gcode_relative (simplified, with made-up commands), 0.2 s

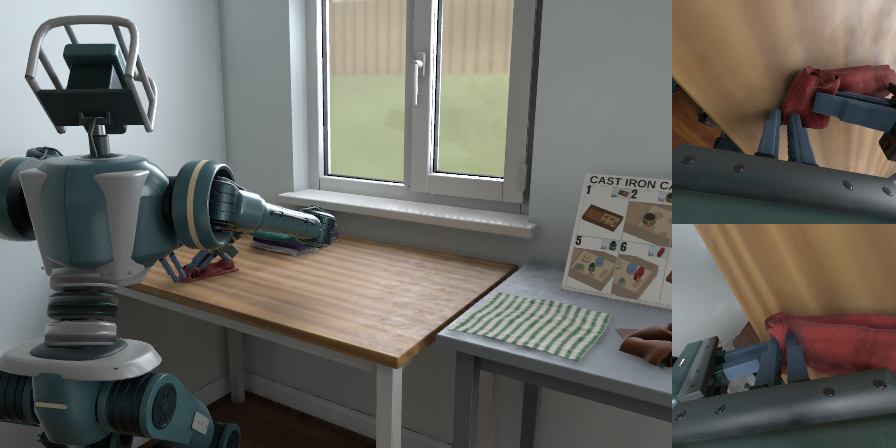R 385 -19 783, -47 59 -66, 41 -51 -75, 8. L 336 1 779, 21 -36 -91, 48 -77 42, 10. Base. Camera -1077 -688 1291, 95 18 -24, 18 -98 -1

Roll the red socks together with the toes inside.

T1 G91 G1 X0.0 Y0.0 Z0.0 A0.0 B0.0 C0.0 S6.0
T2 G91 G1 X0.7 Y-2.0 Z-0.5 A-1.3 B-0.6 C0.0 S5.5
